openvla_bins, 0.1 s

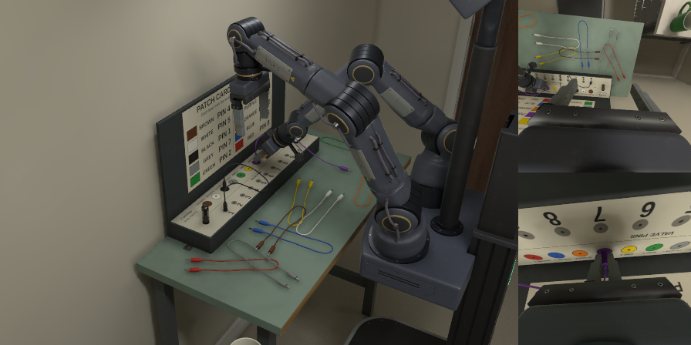R -2 -52 2005, -56 46 69, -51 46 -73, 10. L -16 -126 1466, 6 86 51, -52 46 -72, 100. Base. Camera 1110, 0 -85 -53

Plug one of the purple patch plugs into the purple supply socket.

129 129 128 128 128 128 1 128 128 128 128 128 128 232 128 128 128
